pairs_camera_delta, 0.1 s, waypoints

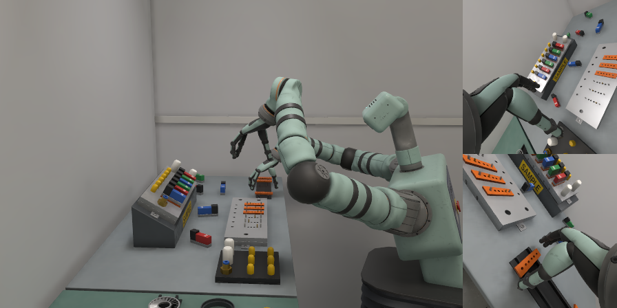R 125 125 1718, 0 98 22, -99 4 -16, 81, tips 13 -8 104, 17 86 105, 3 87 105. L 58 5 1240, 1 97 22, 91 9 -41, 81, tips 13 10 103, 18 -89 104, 3 -90 105. Base. Camera 549, 0 -97 -22

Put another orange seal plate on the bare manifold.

R: position x=+1 y=-1 z=+0 rotation rx=+0.2 ry=+14.9 rz=+3.2 thumb thumb_x=+0 thumb_y=+0 thumb_z=+0 index index_x=+0 index_y=+1 index_z=+0 middle middle_x=+0 middle_y=-1 middle_z=+0 | L: position x=+0 y=+1 z=-1 rotation rx=+0.0 ry=+0.0 rz=+0.1
